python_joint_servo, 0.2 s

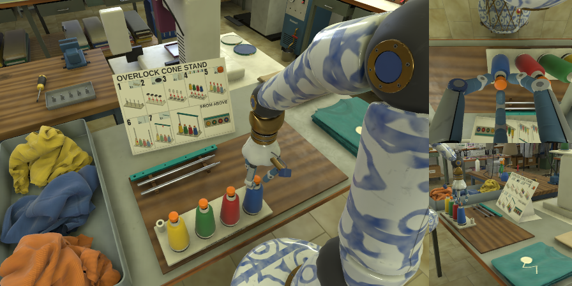R joints -31 5 -40 133 5 44 -72, 364 -42 172, -1 0 -100, 51 86 0, 32, tips 0 -24 146, 20 12 146, -21 12 146. Torso joints 541. Base. Camera 28 261 732, 63 -33 -70, -47 -88 -1
arm.servo_j([-0.543, 0.092, -0.705, 2.316, 0.085, 0.764, -1.256])
arm.gripper.move(0.032)
arm.move_thumb(0.000, -0.024, 0.146)
arm.move_index(0.020, 0.012, 0.146)
arm.move_middle(-0.021, 0.012, 0.146)
torso.move(0.541)
base.move(0.000, 0.000, 0.000)

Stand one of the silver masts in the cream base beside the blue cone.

arm.servo_j([-0.552, 0.062, -0.702, 2.294, 0.053, 0.808, -1.229])
arm.gripper.move(0.034)
arm.move_index(0.021, 0.012, 0.146)
arm.move_middle(-0.021, 0.012, 0.147)
